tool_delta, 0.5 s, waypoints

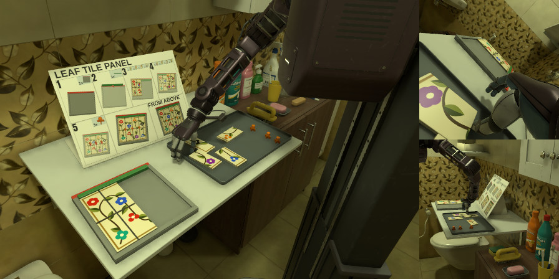R -52 553 746, -9 99 -11, -61 -14 -78, 56, tips 14 5 104, 20 73 106, 5 74 105, -8 34 55, -18 32 50. Base. Camera 577, 3 55 83, 100 -5 0

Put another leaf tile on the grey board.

R516491489507500499499t499500500i500500500m500499500r500500499l500500500 B500500500
